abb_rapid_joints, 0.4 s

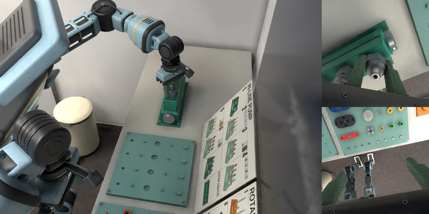R joints 151 52 -86 103 -61 114 -123, 423 -280 378, 0 0 -100, 0 -100 0, 110. L joints 136 56 -114 90 100 -81 -11, 544 385 129, 1 0 -100, -66 -75 0, 33. Torso joints 402. Base. Camera 675 -589 982, -13 71 -69, 99 17 -1
T_ROB_R: MoveAbsJ [150.9,52.2,-86.3,102.7,-61.3,114.1,-122.5], vmax, fine, tool0;
T_ROB_R: g_MoveTo 110.0;
T_ROB_L: MoveAbsJ [136.1,56.4,-114.4,89.7,100.5,-81.3,-11.1], vmax, fine, tool0;
T_ROB_L: g_MoveTo 32.7;
Set_torso [402.3];
Set_base [0.0,0.0,0.0];

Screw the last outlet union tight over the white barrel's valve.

T_ROB_R: MoveAbsJ [150.7,52.3,-86.3,102.9,-61.4,114.0,-122.5], vmax, fine, tool0;
T_ROB_L: MoveAbsJ [134.6,56.6,-112.4,90.0,99.0,-82.6,-62.3], vmax, fine, tool0;
T_ROB_L: g_MoveTo 22.8;
Set_torso [403.3];
Set_base [0.0,0.1,0.0];
